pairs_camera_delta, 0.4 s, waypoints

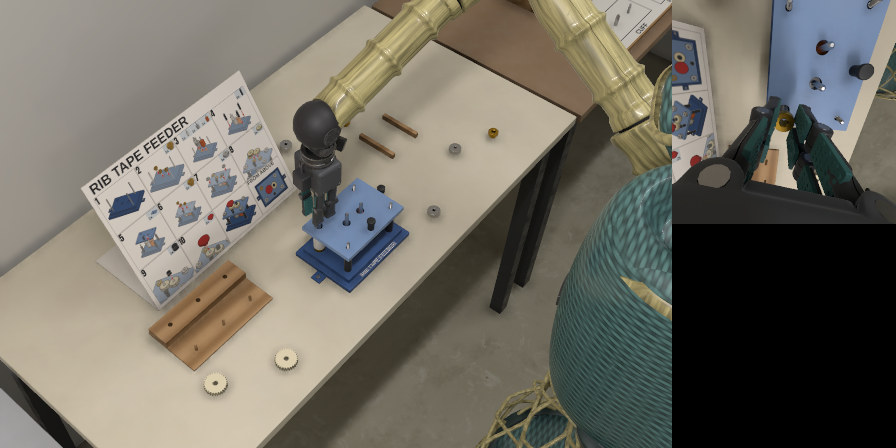R -34 -31 1737, 0 63 78, 63 61 -48, 20. Base. Camera 1486, 0 -63 -78

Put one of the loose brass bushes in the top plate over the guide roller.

position x=+0 y=+5 z=+5 rotation rx=+0.2 ry=+0.0 rz=+0.0 grip=-9 | base forward=+0 left=+0 turn_left=+0.0
